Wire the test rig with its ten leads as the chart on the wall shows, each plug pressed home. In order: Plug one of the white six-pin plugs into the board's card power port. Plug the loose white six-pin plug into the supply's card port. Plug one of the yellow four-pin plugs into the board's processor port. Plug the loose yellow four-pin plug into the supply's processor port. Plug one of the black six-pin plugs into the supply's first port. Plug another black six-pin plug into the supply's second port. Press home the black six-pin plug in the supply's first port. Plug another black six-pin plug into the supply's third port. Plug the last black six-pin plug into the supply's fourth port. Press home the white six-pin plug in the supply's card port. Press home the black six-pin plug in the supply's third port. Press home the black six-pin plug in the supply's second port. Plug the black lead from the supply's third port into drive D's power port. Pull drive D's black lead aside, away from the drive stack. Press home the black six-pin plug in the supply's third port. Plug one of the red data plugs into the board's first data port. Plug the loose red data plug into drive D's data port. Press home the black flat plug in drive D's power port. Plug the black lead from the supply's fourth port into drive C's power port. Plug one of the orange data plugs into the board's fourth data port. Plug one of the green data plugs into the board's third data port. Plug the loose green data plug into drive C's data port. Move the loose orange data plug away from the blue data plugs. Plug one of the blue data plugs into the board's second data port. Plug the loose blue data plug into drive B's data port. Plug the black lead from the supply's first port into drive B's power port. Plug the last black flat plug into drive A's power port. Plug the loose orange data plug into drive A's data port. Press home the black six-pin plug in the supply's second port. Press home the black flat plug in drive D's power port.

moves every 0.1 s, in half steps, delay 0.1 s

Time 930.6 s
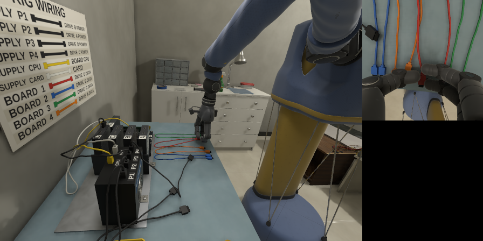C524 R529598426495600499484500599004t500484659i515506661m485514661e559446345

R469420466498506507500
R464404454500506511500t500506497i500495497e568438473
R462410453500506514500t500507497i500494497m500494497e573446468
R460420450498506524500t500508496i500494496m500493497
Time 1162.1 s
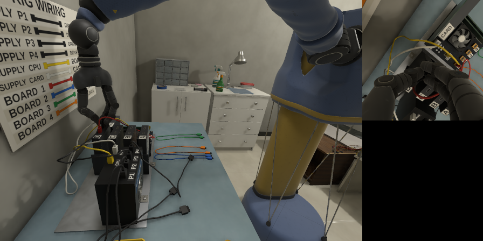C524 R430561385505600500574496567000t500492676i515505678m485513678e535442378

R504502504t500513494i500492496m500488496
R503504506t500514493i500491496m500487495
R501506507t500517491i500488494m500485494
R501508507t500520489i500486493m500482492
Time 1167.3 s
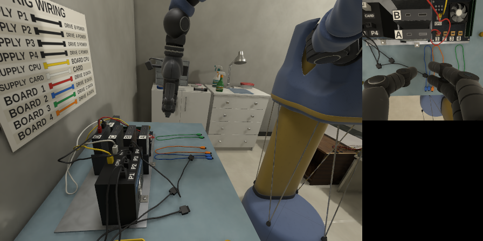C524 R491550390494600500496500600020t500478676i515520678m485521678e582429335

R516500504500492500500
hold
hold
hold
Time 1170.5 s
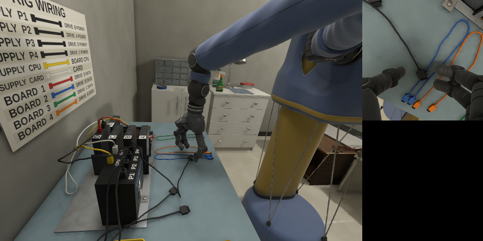C524 R512596394496600497442500581052t500457671i515531661m485532660e580460325

R499498501t500510491
Rt500505501i500496498m500496498
Rt500494505i500499500m500499500
Rt500499498
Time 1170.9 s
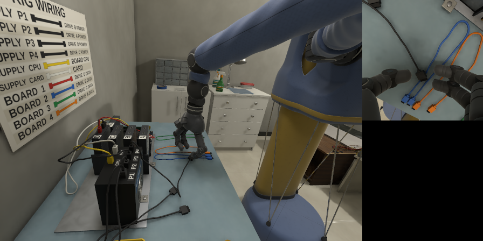C524 R511596394496600497442500581038t500468661i515529659m485529659e580460326

Rt500502496
hold
R504498501499496501500t500504499i500499500m500499500
R504502501499484501500t500505499i500497499m500497499
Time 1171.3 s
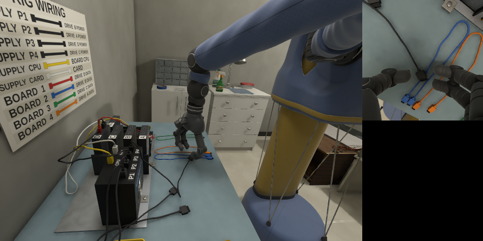C524 R511596394496600497442500581039t500468659i515529660m485529660e580460325

R507506502500474500500t500507497i500495498m500495498
R507508502500468500500t500501500i500500501m500499500
R507508502500466500500i500502501m500502501
R507508502500468500500
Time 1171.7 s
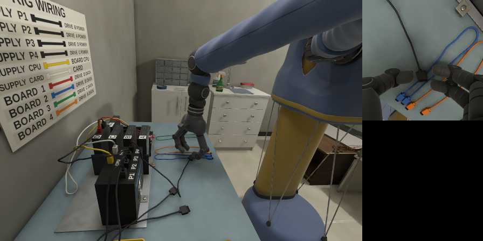C524 R512598394496600496427500568031t500473658i515526660m485526659e580463325

R508508500499468501500i500501500e491516503
R508508500499466501500t500499500e491514503
R507508502500468500500
R506512500500474500500
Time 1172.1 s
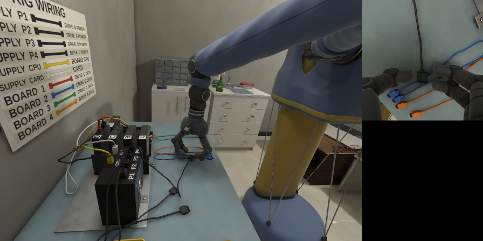C524 R514601393497600495412500548035t500471658i515528660m485528660e580466325

R506516500500478500500
R504516501
R503514503500496500500
hold
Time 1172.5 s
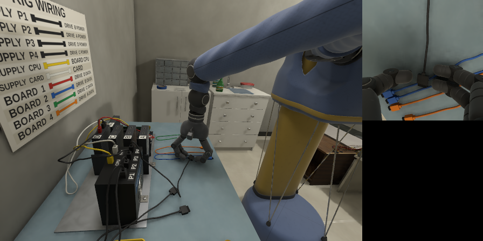C524 R514605393498600495407500536035t500470658i515528660m485528660e579469324

R501500504
hold
hold
R500498500
R499500501
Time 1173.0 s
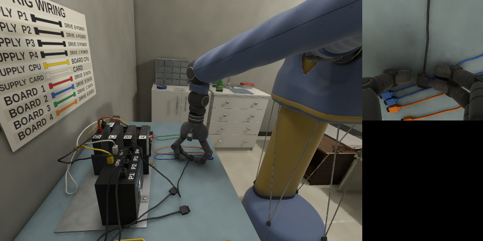C524 R514606393498600495407500536035t500470658i515528660m485528660e579470324

R499500501
hold
hold
hold
Rt500505500i500495500m500495500
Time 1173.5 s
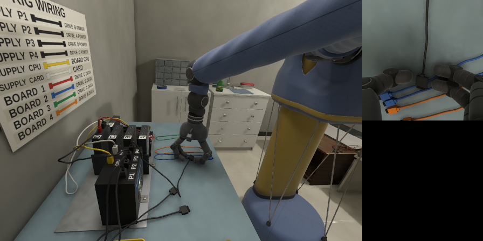C524 R514606393498600495407500536035t500470658i515528660m485528660e579471325

hold
Ri500495500m500495500
Rt500503500i500495500m500495500
Ri500495500m500495500
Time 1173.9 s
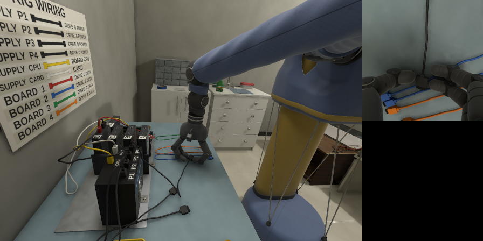C524 R514606393498600495407500536025t500475658i515523660m485523660e579471325

Rt500503500i500495500m500495500
Rt500503500i500495500m500495500
Rt500500501i500495500m500499500
Rt500498500i500495500
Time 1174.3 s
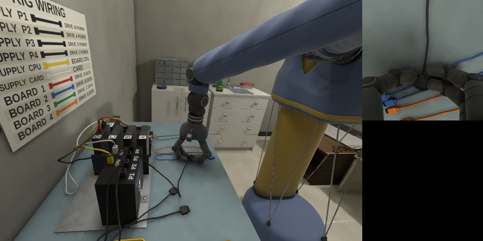C524 R514606393498600495407500536017t500478659i515517660m485519660e579471325

Ri500495500m500501500
Ri500495500
Ri500495500
Ri500495500
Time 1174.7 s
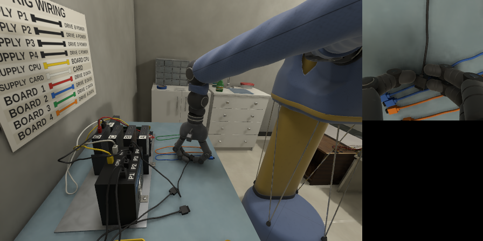C524 R514606393498600495407500536017t500476659i515511660m485519660e579471325

Ri500495500
Ri500495500
Rt500503500i500499500m500499500
Rt500506499i500499499m500497499
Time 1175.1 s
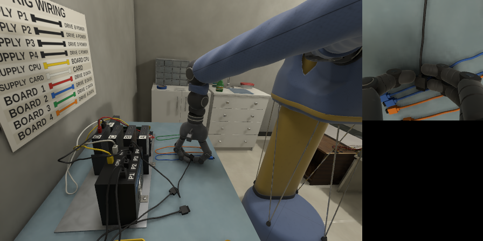C524 R514606393498600495407500536015t500475659i515506661m485519660e579471325

Rt500506498i500498498m500496499
Rt500505498i500497498
Rt500504499m500497499
Ri500497499m500497499
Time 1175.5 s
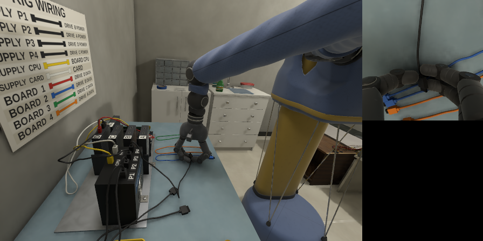C524 R514606393498600495407500536006t500482657i515504659m485516660e579471325

Rt500503499m500497499
Rt500501500i500498500m500498500
Rt500502500m500498500
Ri500498500
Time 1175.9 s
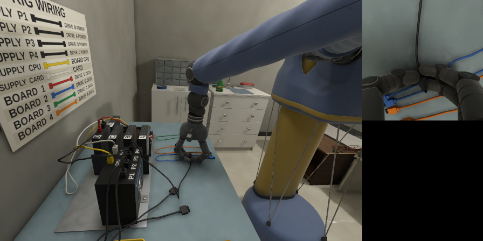C524 R514606393498600495407500536004t500483658i515504659m485515660e579471325

Rt500503499i500497499m500497499
hold
Rt500503499
R503492503i500497499m500497499
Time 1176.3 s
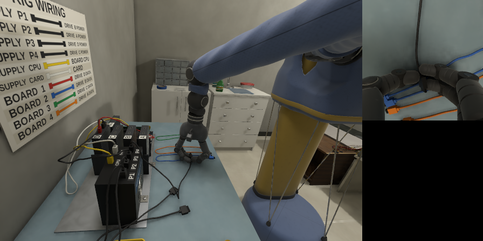C524 R514606393498600495407500536002t500483658i515503660m485514660e579471325

R503484500
R502474493t500504498
R500468483m500497499
R500464477i500496498
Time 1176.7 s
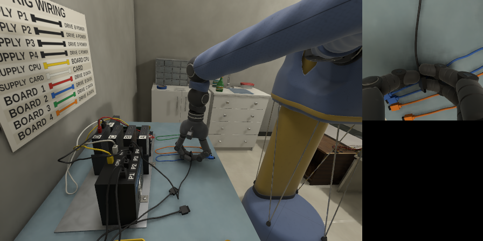C524 R514603392498600495407500536002t500484658i515503660m485513659e580469324

R500464477
R500476486
hold
hold
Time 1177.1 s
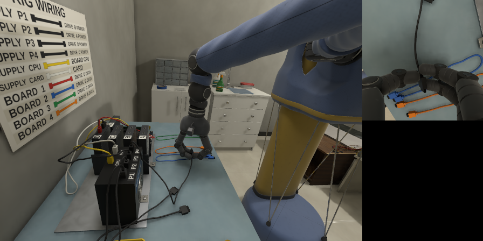C524 R513597388498600495407500536001t500484658i515503660m485513659e584465322

hold
hold
hold
hold
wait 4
